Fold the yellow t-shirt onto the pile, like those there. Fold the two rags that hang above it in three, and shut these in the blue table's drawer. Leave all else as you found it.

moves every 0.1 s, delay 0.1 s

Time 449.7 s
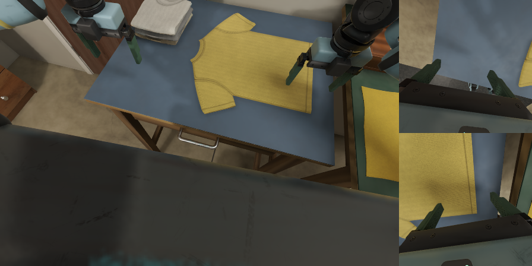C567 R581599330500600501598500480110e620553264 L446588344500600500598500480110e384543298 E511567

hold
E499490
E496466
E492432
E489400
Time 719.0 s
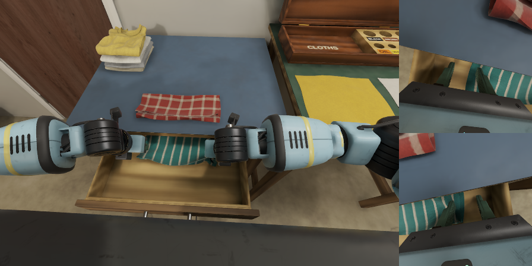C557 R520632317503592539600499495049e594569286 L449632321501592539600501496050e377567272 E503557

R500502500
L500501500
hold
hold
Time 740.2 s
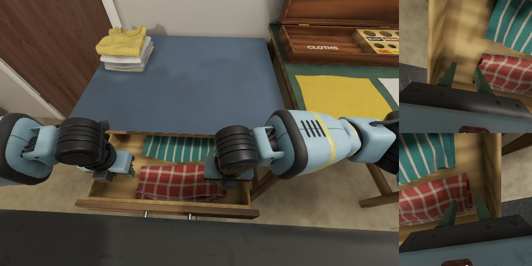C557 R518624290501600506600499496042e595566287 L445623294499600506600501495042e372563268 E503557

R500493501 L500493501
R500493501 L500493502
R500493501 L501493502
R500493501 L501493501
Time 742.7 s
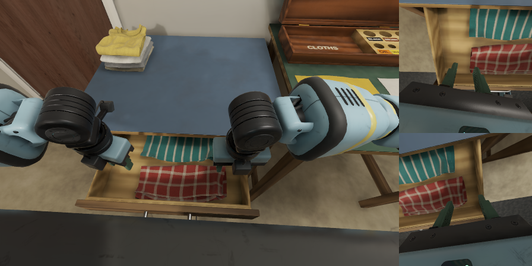C557 R524606293500600503600500500059e601555287 L451607294500600503595501467036e376558275 E503557

R511489500498497500500 L512492495498517500500
R511490500498497500506 L511494495498517501496
R510490501499497500500 L512497495499516500500
R510491501499498500506 L512499495499516500500
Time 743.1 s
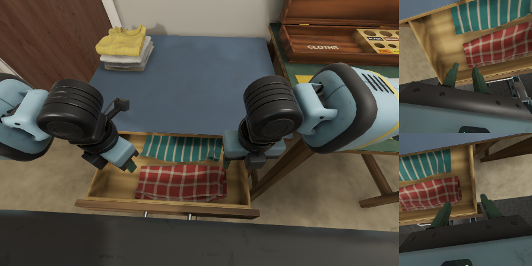C557 R529601293500600501600500504069e606552285 L456604292500600501583500444032e380556280 E503557

R509492501499497500500 L512499494499517500500
R509492501500497500505e508491496 L513500494500517500500
R510492501500497500500 L513500494500516500500
R510493501500496500506 L513500493500516500500
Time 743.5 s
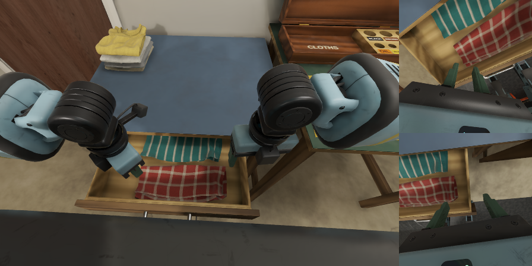C557 R534597293500600500600500509080e610549283 L462604289500600500564500423032e385557284 E503557

R509493501500496500500 L513501492500517500500
R509493501500497500506 L513501492500517500500
R509494501500497500500 L514500491500517500500
R509494501500497500506 L514500491500517500500
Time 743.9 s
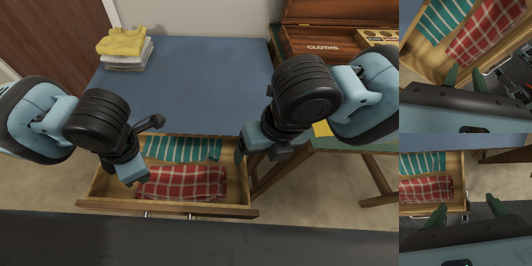C557 R538594294500600500599500515092e613548281 L468604285500600500541500409032e391559288 E503557

R509494502500497500500 L514501491500516500500e515499510
R509495501500496500506 L514501490500516500500
R509495501499496500500 L515501490500516500500
R508496501500497500504 L514501489500516500500
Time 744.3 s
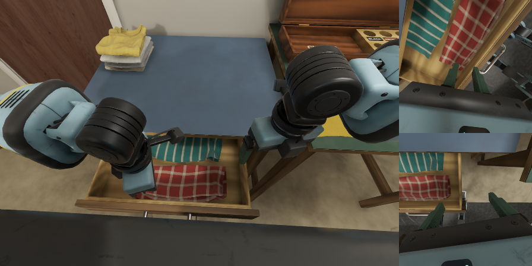C557 R541592294500600500598500520104e617546278 L474604282500600500520500402032e399559293 E503557

R507497501500497500500 L513501490500515500500
R506497501500497500500 L512501491500513500500
R505498501 L509501494500510500500
R503499500500499500500 L506501496500506500500
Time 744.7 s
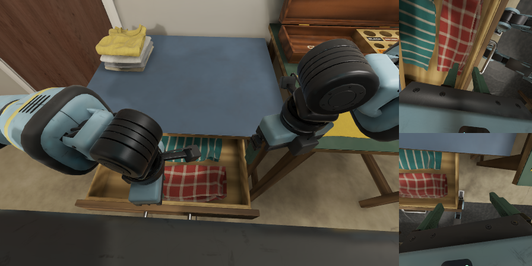C557 R544590295500600500597500524108e619546276 L479605277500600501499501400032e405560296 E503557

L503501497500503500500
hold
hold
hold
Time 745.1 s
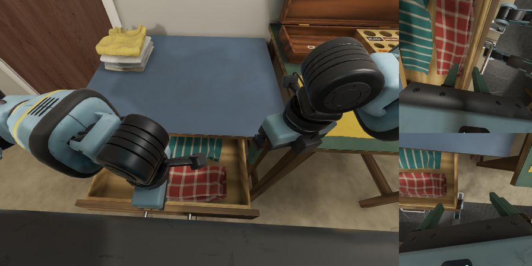C557 R545590294500600500597500524108e619545276 L480605276500600501494501400032e406560296 E503557

B496500500
B483500500
R500499499 B468500501
R500498496 B458500501
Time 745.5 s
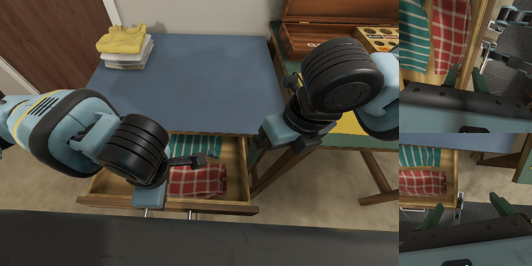C557 R545591294500600500597500524108e619545275 L480605276500600500495500400032e406560295 E503557

B457500501
B466500501
B482500500
hold
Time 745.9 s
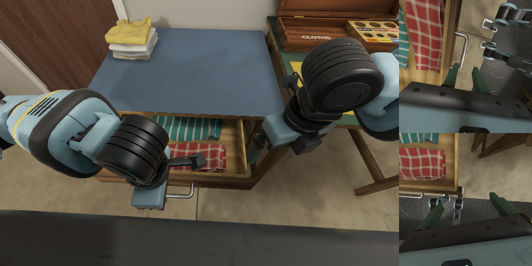C557 R545590295500600501597500524108e619546277 L480605277500600501495501400032e406560297 E503557

hold
hold
hold
hold
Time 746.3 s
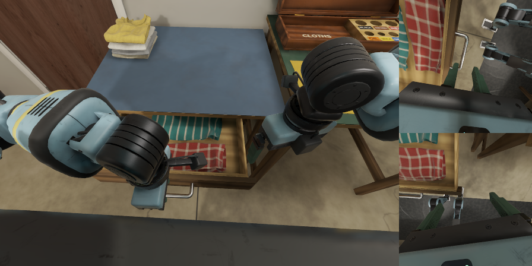C557 R545590295500600500597500524108e619545276 L480605276500600501495501400032e406560296 E503557

hold
hold
L500505499503500500500
L500511498507500500500
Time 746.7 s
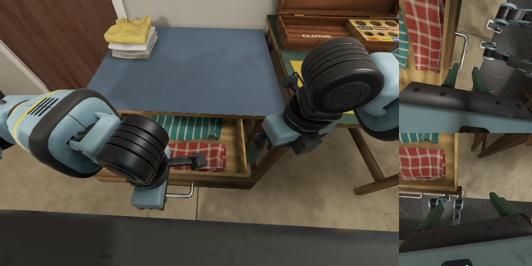C557 R545590295500600500597500524108e619545276 L480606276500600502495502400032e406560296 E503557

L501517498511500500500
L501523500514500499500
L501526502516500499500
L501528503514500499500
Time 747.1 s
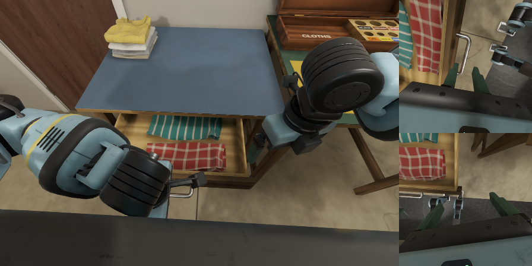C557 R545590295500600500597500524108e619545276 L481616276501597522495522403032e409566295 E503557

L501530505509500499500
L500531508
L499527508
L500520507
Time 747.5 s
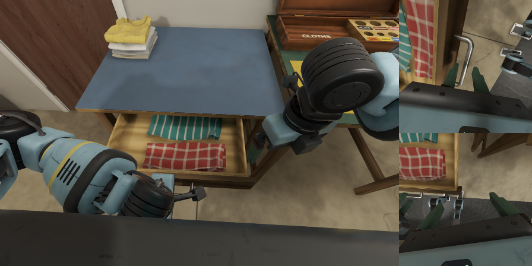C557 R545590295500600500597500524108e619545276 L481628279502595530495530405032e409573292 E503557

L500510505e499499500
Le500497501
hold
L500500499
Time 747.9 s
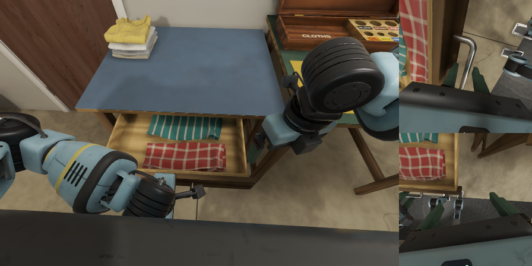C557 R545590295500600500597500524108e619545276 L481631280502595530495530405032e408573292 E503557

L500500500500501500467
L500500500
hold
hold
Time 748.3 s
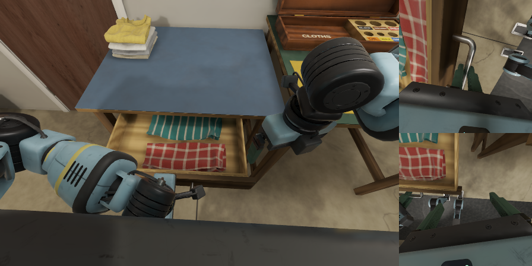C557 R545590295500600500597500524108e619546276 L481631280502595530495530405012e408573292 E503557

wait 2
L500500504
L501500512
L501500520
L501500524
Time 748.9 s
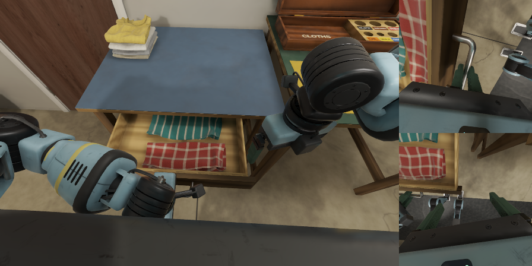C557 R545590295500600500597500524108e619546277 L481631283502596529495529404012e407571292 E503557

L501500524
L501500524
L501500525
L501500525
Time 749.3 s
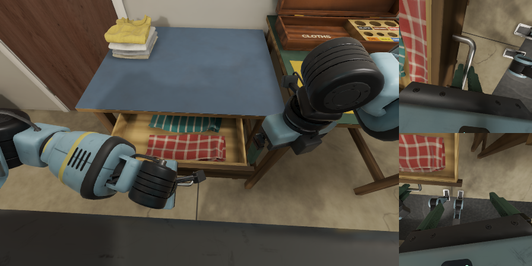C557 R545590295500600500597500524108e619546276 L482631291502596529494529404012e406569293 E503557

L500500524
L500500524
L500500524501499500500
L500500524
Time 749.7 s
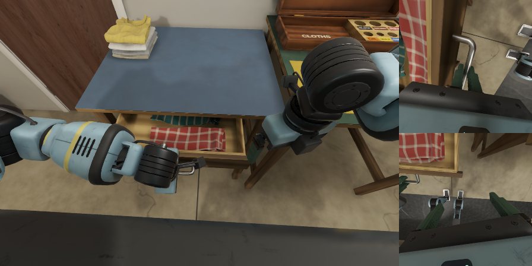C557 R545590295500600500597500524108e619546276 L482631300502596528495528404012e405567293 E503557

L500500524
L500500525
L500500525
L500501524
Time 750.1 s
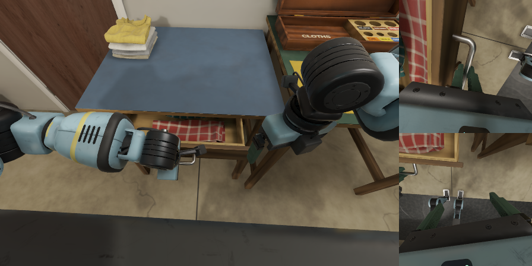C557 R545590295500600500597500524108e619546276 L483631309502596528495528404012e405566294 E503557

L500501524
L499501524
L499501524
L499501524501500501500
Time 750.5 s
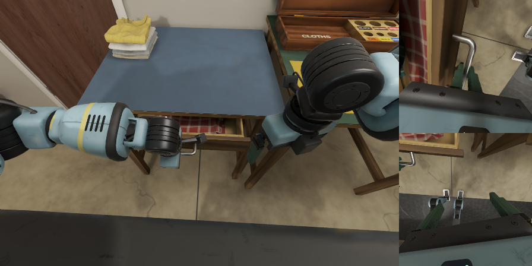C557 R545590295500600500597500524108e619546276 L483631316502596528495528404012e406565295 E503557

L499501524
L499501524
L499501524
L499501524
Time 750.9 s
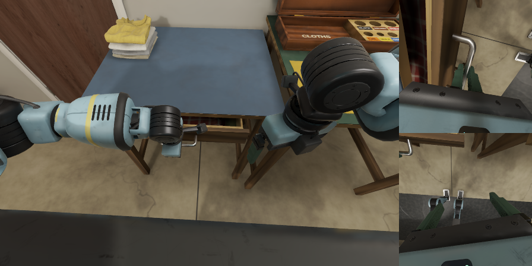C557 R545590295500600500597500524108e619546276 L483631325502596528495528404012e408564296 E503557

L499501524501500500500
L499501524
L498501520
L498501512
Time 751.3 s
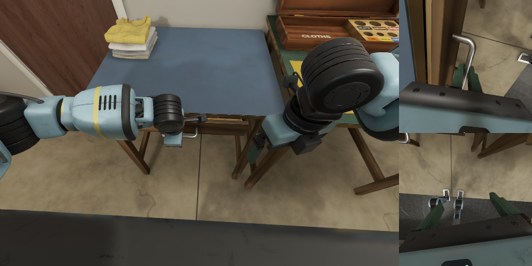C557 R545590295500600500597500524108e619546276 L484631333502596528495528404012e410564297 E503557

hold
hold
L497501506
L498501508
L498501509
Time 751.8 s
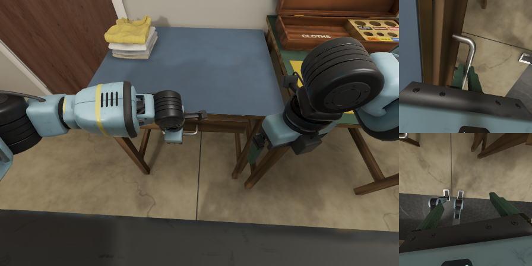C557 R545590295500600500597500524108e619546276 L484631333502596528495528404012e410564297 E503557

L498501509
L498501509
L498501510
L498501510
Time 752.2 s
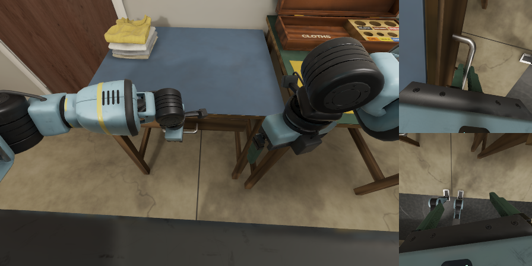C557 R545590295500600500597500524108e619546276 L484631336502596528495528404012e411563297 E503557

L497501510
L497501509
L497501509
L498501510
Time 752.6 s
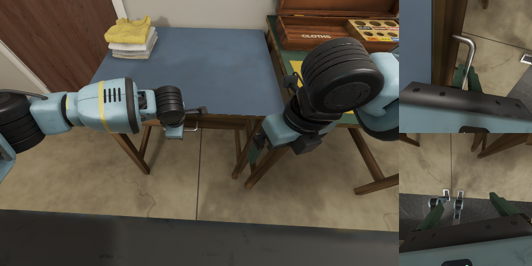C557 R545590295500600500597500524108e619546276 L484631337502596528495528404012e411563297 E503557

L498501510
L497501510
L497501510
L497501510
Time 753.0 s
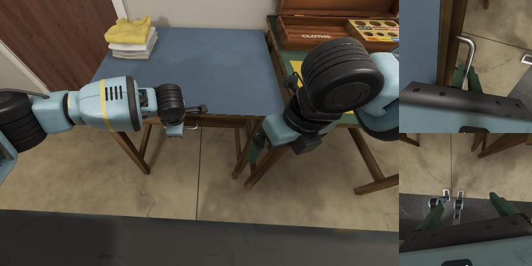C557 R545590295500600500597500524108e619546276 L484631339502596528495528404012e412563298 E503557

L497501509
L497501510
L497500512
L499501501501500500500
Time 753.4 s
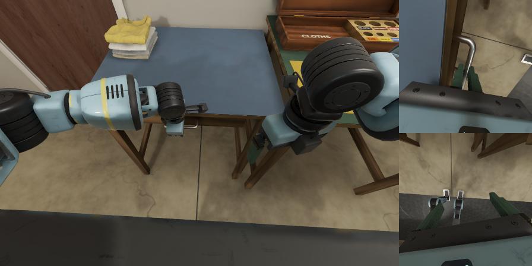C557 R545590295500600500597500524108e619546277 L484631340502596527495527404012e413563298 E503557

L498501501
hold
hold
hold
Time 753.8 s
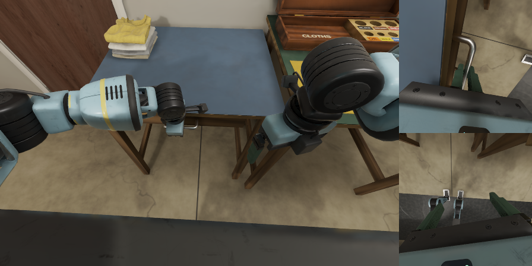C557 R545590295500600500597500524108e619545276 L484631340502596528495528404012e412564297 E503557

hold
L500500500500500500500
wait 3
L500500500500500500519
hold
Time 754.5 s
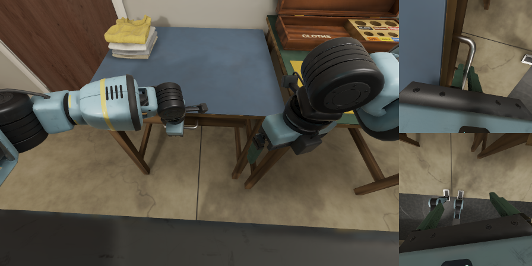C557 R545590295500600500597500524108e619545276 L485631340502596528495528404016e412564297 E503557

hold
hold
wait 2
L498494499501500501500
L497486498
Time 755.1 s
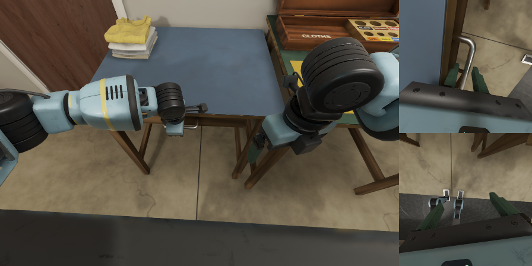C557 R545590295500600500597500524108e619545276 L484630339502596529494529404031e412563297 E503557

L498476495
L499470492500500500508
L499466488499500500500
L497466485498500500518
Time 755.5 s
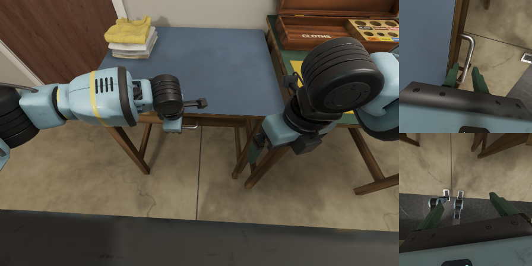C557 R545590295500600500597500524108e619545276 L484620337501596529494529404038e409558298 E503557

L493467483497499500500e488482499
L489469480497500500521e487481498
L483470478496500500500
L478472475496500500521
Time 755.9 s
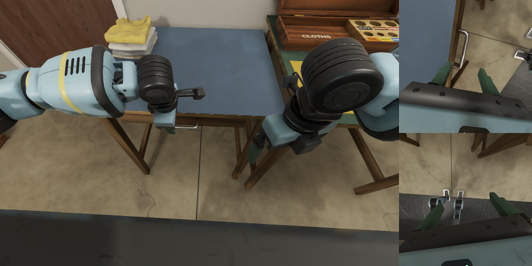C557 R545590295500600500597500524108e619546276 L480605328501597525494525403073e402550296 E503557

L473475473496500501500
L470477472495500501517
L469481473496500500500
L471486476497500500507
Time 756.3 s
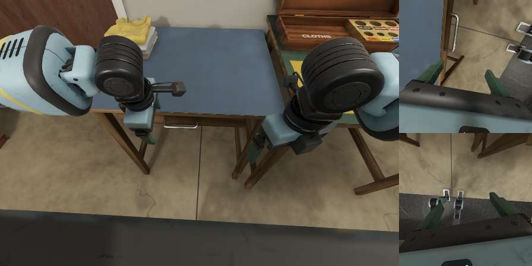C557 R545590295500600500597500524108e619545276 L467594317501598519494519402103e389545289 E503557

L477491481497499501500
L484494487
L492497493499500500500
hold
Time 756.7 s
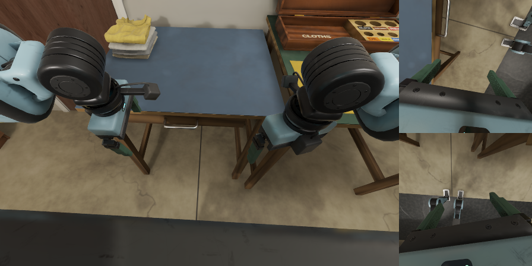C557 R545590295500600500597500524108e619545276 L458590309500599517495517402110e382544284 E503557

hold
hold
hold
hold
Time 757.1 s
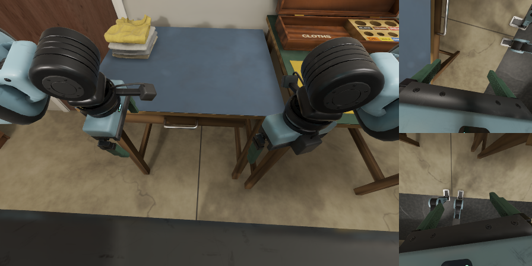C557 R545590295500600500597500524108e619545276 L458590309500599516495516401110e382544284 E503557

hold
hold
hold
hold
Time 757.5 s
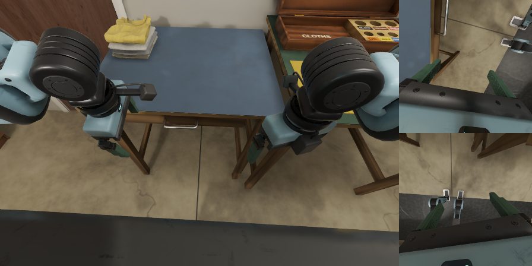C557 R545590295500600500597500524108e619545276 L458590309500599516495516401110e382544284 E503557

done
